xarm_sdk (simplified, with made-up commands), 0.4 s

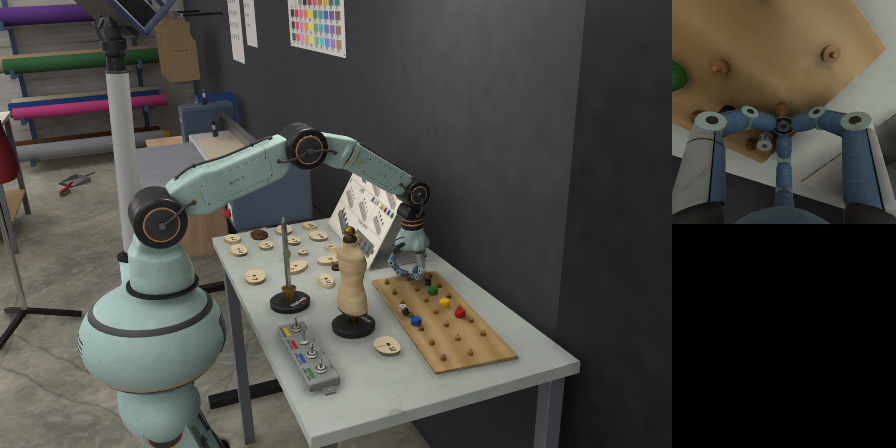R 656 36 14, 0 0 -100, -2 100 0, 19, tips 0 -18 132, 15 9 131, -15 9 132. Base. Camera -75 -1384 782, 32 88 -35, 93 -35 -5
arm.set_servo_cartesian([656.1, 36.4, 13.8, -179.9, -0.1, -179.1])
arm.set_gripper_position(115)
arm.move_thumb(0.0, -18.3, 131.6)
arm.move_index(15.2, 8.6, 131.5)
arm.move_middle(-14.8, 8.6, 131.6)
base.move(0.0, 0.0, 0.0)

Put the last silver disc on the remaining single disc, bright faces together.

arm.set_servo_cartesian([651.4, 26.1, 50.3, -179.9, 0.0, -179.6])
arm.set_gripper_position(27)
arm.move_thumb(0.0, -14.3, 129.8)
arm.move_index(9.0, 5.6, 128.6)
arm.move_middle(-9.8, 4.6, 128.7)
base.move(0.1, 0.0, 0.0)
